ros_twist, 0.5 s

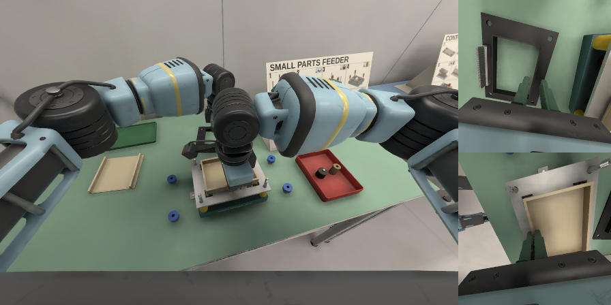R 387 -10 977, 0 0 -100, 97 25 0, 3. L 607 30 936, 2 0 -100, -100 0 -2, 22. Base. Head 0 49. Camera 180 0 1337, 66 0 -75, 0 -100 0

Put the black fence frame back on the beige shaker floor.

right_twist: {linear: {x: 0.000, y: 0.000, z: -0.009}, angular: {x: 0.00, y: 0.00, z: 0.00}}
right_gripper: {position: 0.000}
left_twist: {linear: {x: 0.000, y: 0.000, z: 0.000}, angular: {x: 0.00, y: 0.00, z: 0.00}}
left_gripper: {position: 0.022}
cmd_vel: {linear: {x: 0.000, y: 0.000}, angular: {z: 0.000}}
head: {pan: 0.00, tilt: 0.00}
